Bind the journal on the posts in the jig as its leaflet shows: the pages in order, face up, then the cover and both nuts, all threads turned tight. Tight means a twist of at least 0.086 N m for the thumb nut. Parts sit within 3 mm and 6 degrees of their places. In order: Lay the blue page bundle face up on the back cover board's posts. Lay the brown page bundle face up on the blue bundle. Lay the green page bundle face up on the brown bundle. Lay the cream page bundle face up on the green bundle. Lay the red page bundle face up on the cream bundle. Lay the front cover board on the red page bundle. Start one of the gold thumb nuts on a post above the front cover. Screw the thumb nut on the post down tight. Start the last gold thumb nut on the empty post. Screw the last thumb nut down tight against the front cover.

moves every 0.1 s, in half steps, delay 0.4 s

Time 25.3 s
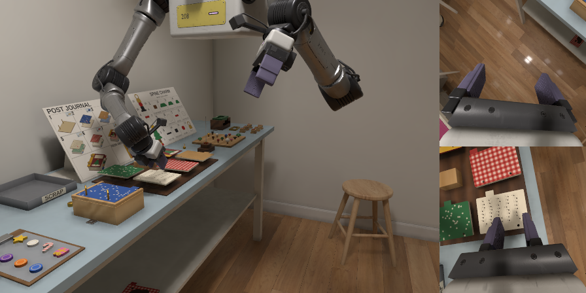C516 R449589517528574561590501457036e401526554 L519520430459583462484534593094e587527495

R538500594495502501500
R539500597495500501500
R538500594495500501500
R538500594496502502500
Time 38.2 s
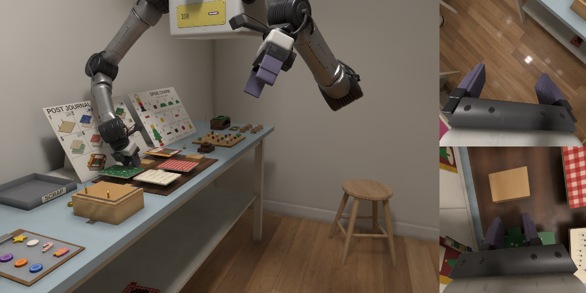C516 R414604559521584551592500461036e380515595 L519520430459583462484534593094e587527495

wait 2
R503482488
R505464471
R508456442
R514458420
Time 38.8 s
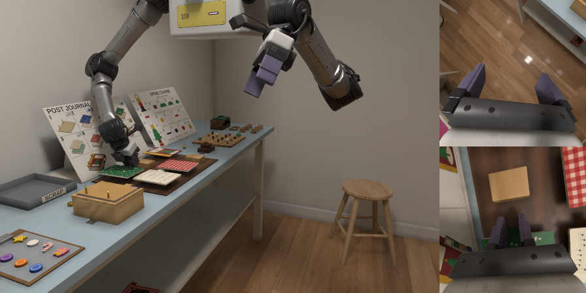C516 R414604559521584550592500461023e380515595 L519520430459583462484534593094e587527495

R516462405e510514439
R516468401500502500500
R518474402
R517478399500502500500
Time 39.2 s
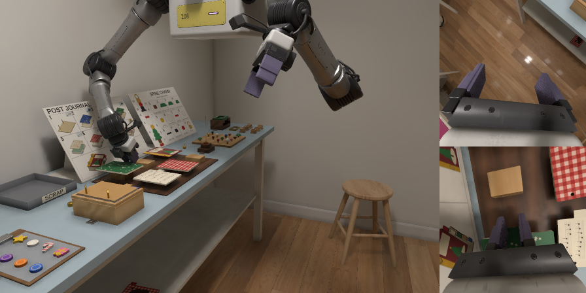C516 R415598553521584550592500461023e379514592 L519520430459583462484534593094e587527495

R517482399
R516484401
R516486401499502502500
R517488403
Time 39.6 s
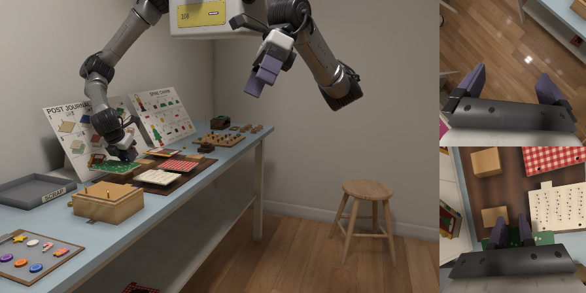C516 R419590529521584550592500461023e383518572 L519520430460583462484534593094e587527495

R515492414
R511498430
R508502451
R505504471498502499500
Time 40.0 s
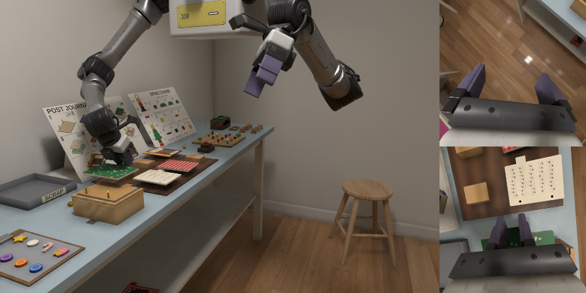C516 R423586507522584550591501459023e390518553 L519520430460583462484534593094e587527495

R503504488
hold
hold
hold
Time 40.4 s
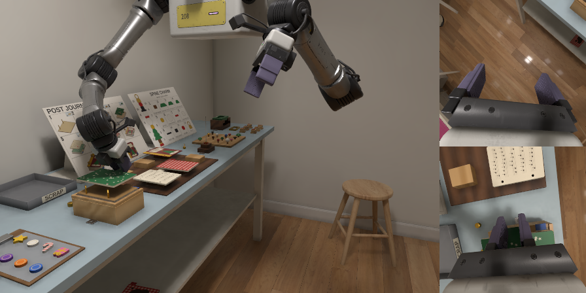C516 R425586494522584550591501459023e395517544 L519520430460583462484535593094e587527495

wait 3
R500508500
R500512500
R502512501
R500512500
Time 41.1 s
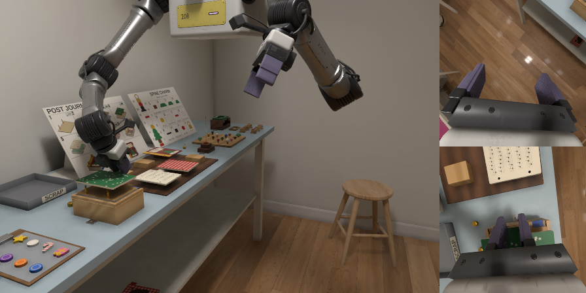C516 R425586492522584550591500458023e396517542 L519520430459583462484534593094e587527495

R500512500
R500510500499500502500
R500506500
hold
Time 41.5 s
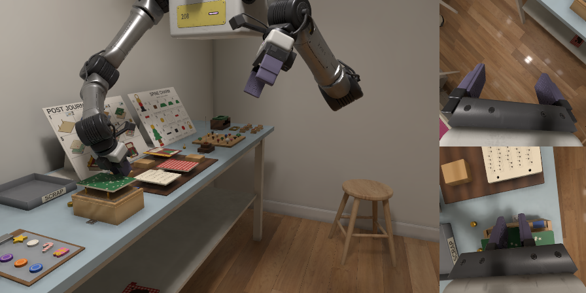C516 R425589492523584550591500458023e397517542 L519520430460583462484534593094e587527495

hold
R498506499504500498500
R498510499509500496500
R501510498509500496500
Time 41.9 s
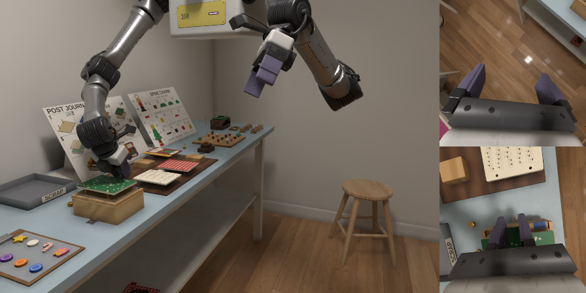C516 R425591492522584549591501459023e398517542 L519520430459583462484534593094e587527495

R500508500506500497510
hold
hold
hold
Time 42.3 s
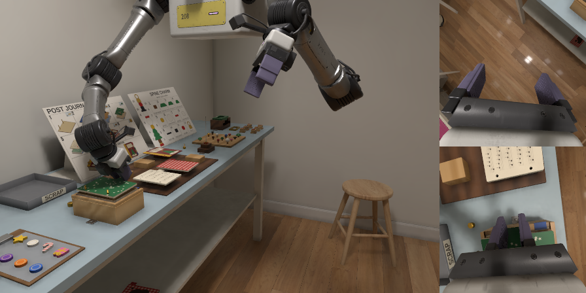C516 R425592492524581553591501459023e400518539 L519520430460583462484534593094e587527495

hold
hold
hold
hold
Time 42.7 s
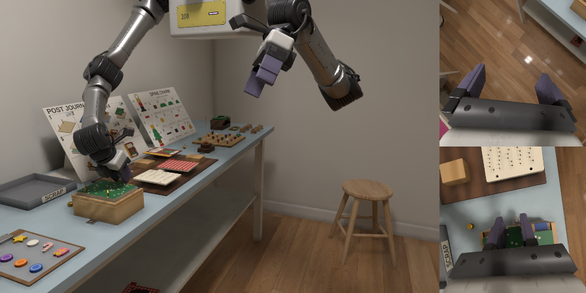C516 R425593492524580554591500459033e401518538 L519520430459583462484534593094e587527495

R505490515500500500503e490508522
R514480536e477510544
R521480563499500502500e464512565
R527484581497500501500e464514578
R533492591497502501500e469516584
R533496594497502501500
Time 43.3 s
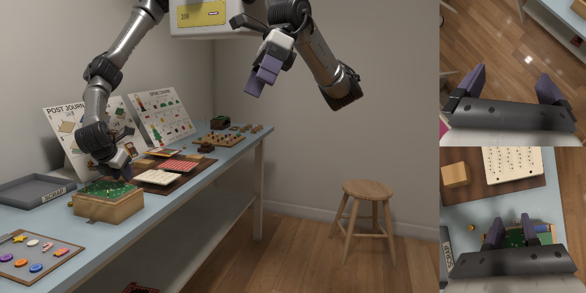C516 R426591494524580554591500459033e400518540 L519520430459583462484534593094e587527495

R532500593497502501500
R530504587497502501500
R527508576497500501500
R522510561497500501500
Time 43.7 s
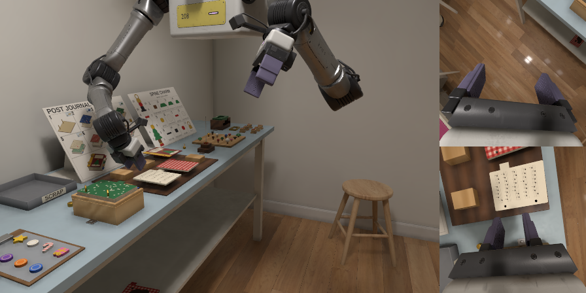C516 R433588514524582552591501458036e392522560 L519520430459583462484534593094e587527495

R515510541
R510510527
hold
R501502503
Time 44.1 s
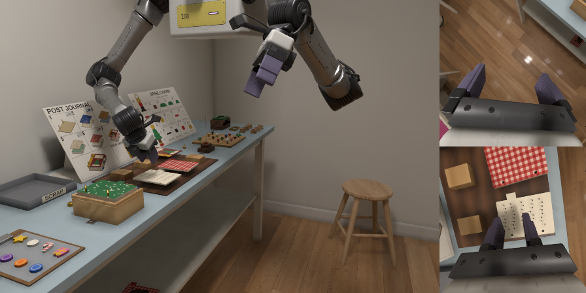C516 R439590531523584550590500457036e389523574 L519520430459583462484534593094e587527495

hold
hold
hold
hold
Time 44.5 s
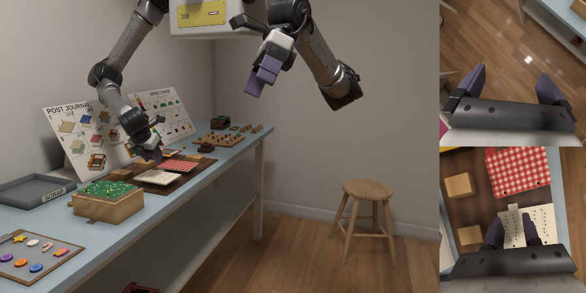C516 R441591534523584550590500457036e389523576 L519520430459583462484534593094e587527495

hold
R506512513
R512524528e511510520
R518532541500498500500e514512527
R520534542e514512524
R517536535
R511534525
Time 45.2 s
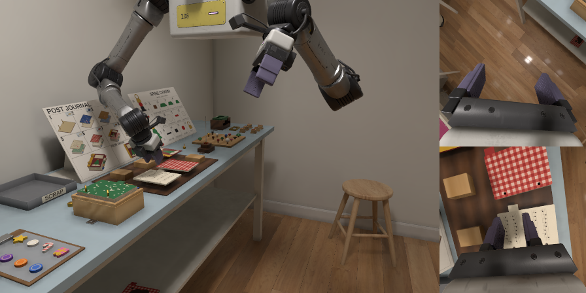C516 R441593536523584550590500457036e390524577 L519520430459583462484534593094e587527495

R506526513
R502520504
hold
hold
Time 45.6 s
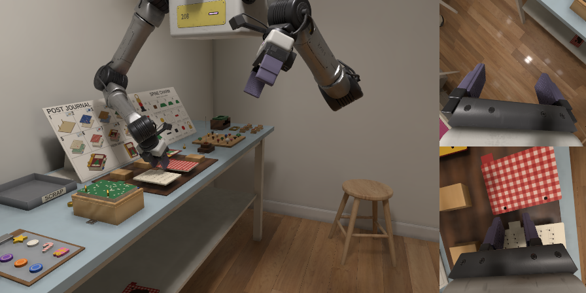C516 R445600544523584550591501458036e393526582 L519520430459583462484534593094e587527495

R500500500
R500500500500498500464
hold
R500500500
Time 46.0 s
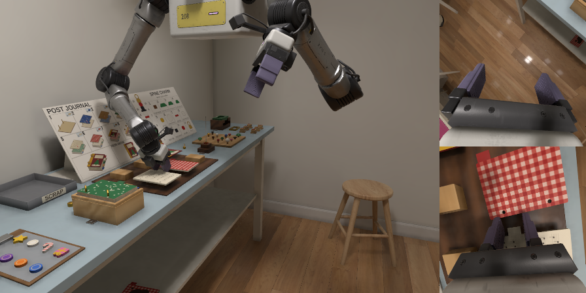C516 R446604545523584550591500458036e394527582 L519520430459583462484534593094e587527495

hold
hold
hold
hold
hold
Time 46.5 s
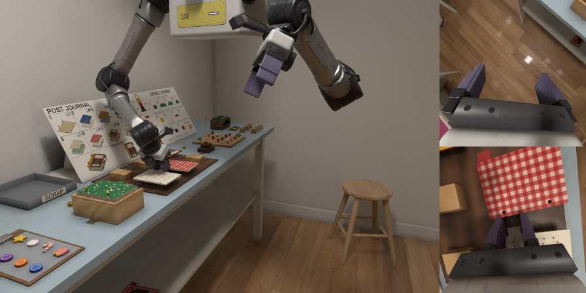C516 R446604545522584550591500459026e394527582 L519520430459583462484534593094e587527495

R494480490
R487460474
R474452450
R462454429
R457460415
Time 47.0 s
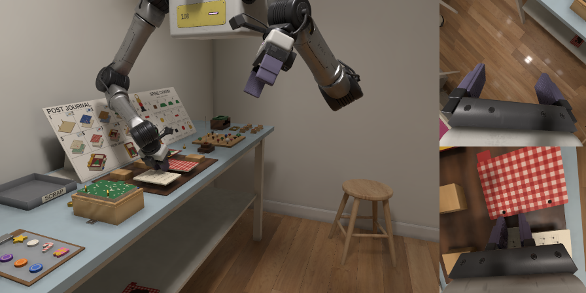C516 R446602545522584550591500459023e394527582 L519520430460583462484534593094e587527495

R455466411e496488444
R456472409
R454476408
R452480407
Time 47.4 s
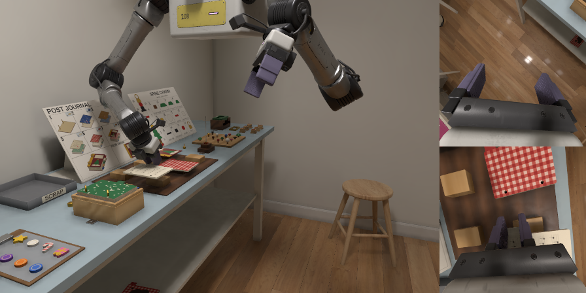C516 R438593531522584550591500459023e390523573 L519520430459583462484534593094e587527495

R453484410
R460490421
R468496435
R476502454
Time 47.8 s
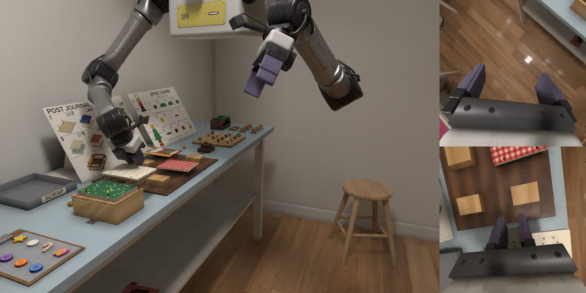C516 R427587511522583550591500459023e390520559 L519520430460583462484534593094e587527495

R486504473
R493504489
hold
hold
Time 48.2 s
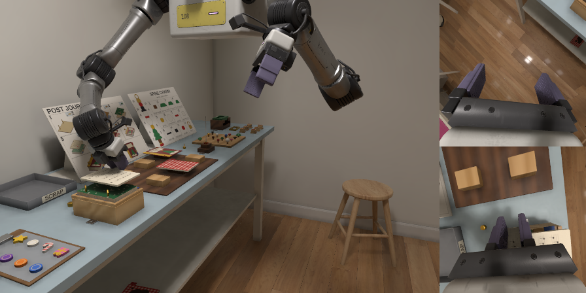C516 R421586497523583550591500459023e391517549 L519520430460583462484535593094e587527495

hold
hold
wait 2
R500506500
R499512497
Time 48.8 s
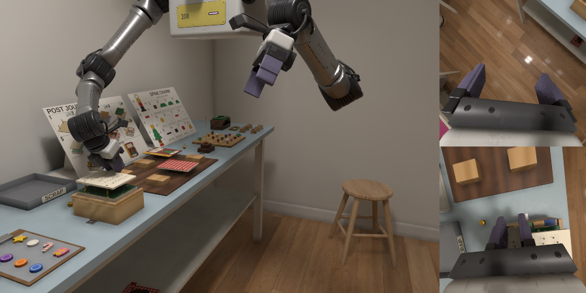C516 R419587495522584550591500459023e392516545 L519520430459583462484534593094e587527495

R501512498
R500510500499498502500
R500512500
R500512500
hold
R500502500
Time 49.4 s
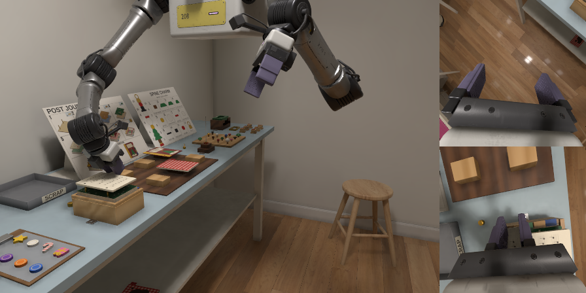C516 R419589495522584550591501459023e394516544 L519520430460583462484534593094e587527495

hold
hold
R500502500504500498500
R500504500507500495500
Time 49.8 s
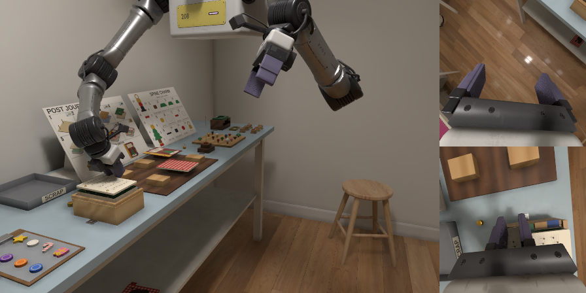C516 R419591495521584550591501460023e394517544 L519520430460583462484534593094e587527495

R501502498507500495500
R498502499506500497510
R498502499
hold
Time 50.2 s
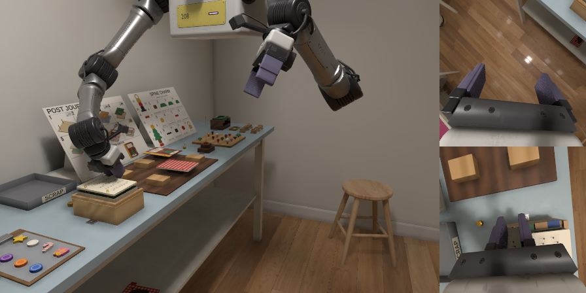C516 R419591495522582552592501460023e395517543 L519520430459583462484534593094e587527495

hold
hold
hold
hold
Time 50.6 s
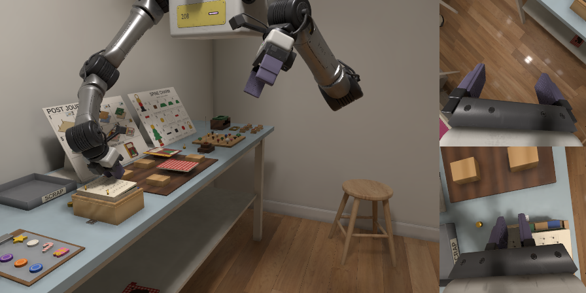C516 R419592495524580555592500460028e397517541 L519520430460583462484534593094e587527495

hold
R508492518500500500503
R515482539e477510547
R523484564499500502500
R532490581
R536494593497498501500
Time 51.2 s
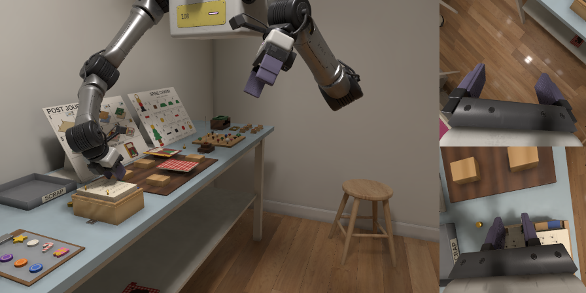C516 R419591495524580555592500460033e397517541 L519520430460583462484534593094e587527495

R535494595
R535496595498500499500
R536500593498500499500e490508577
R537502596497498501500e494508578
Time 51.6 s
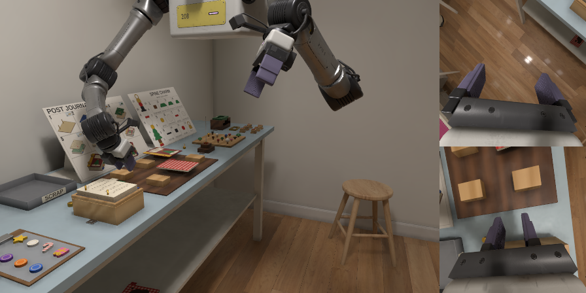C516 R426588512523581554592501460033e390520559 L519520430459583462484534593094e587527495

R536502593
R536502593497498501500
R534504592
R536506593497500501500
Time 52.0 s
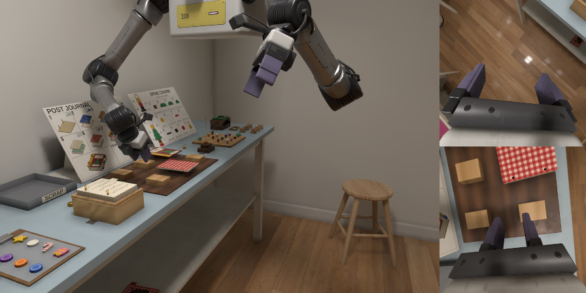C516 R433588530522582552592500461036e387521572 L519520430459583462484534593094e587526495

R534506589
R529508577497498501500
R522508561
R517508542
